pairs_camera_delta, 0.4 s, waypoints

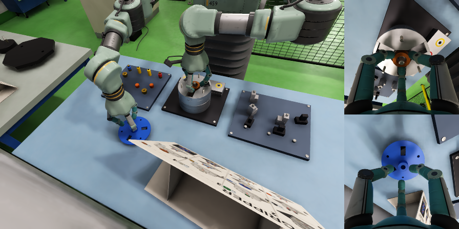R -157 29 664, 10 60 79, 99 -13 -2, 39, tips 0 -28 147, 24 14 147, -24 14 147. L 86 -116 692, 10 60 80, -58 -62 54, 35, tips 0 26 145, 22 -13 146, -22 -12 146. Base. Camera 590, -10 -60 -79

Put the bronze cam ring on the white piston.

R: position x=+0 y=+0 z=+0 grip=+1 thumb thumb_x=+0 thumb_y=+0 thumb_z=+0 index index_x=+0 index_y=+0 index_z=+0 middle middle_x=+0 middle_y=+0 middle_z=+0 | L: position x=+1 y=+5 z=+6 rotation rx=-0.1 ry=+0.0 rz=+0.0 grip=-5 thumb thumb_x=+0 thumb_y=+1 thumb_z=+0 index index_x=-1 index_y=+0 index_z=+0 middle middle_x=+0 middle_y=+0 middle_z=+1 | base forward=+0 left=+0 turn_left=+0.0
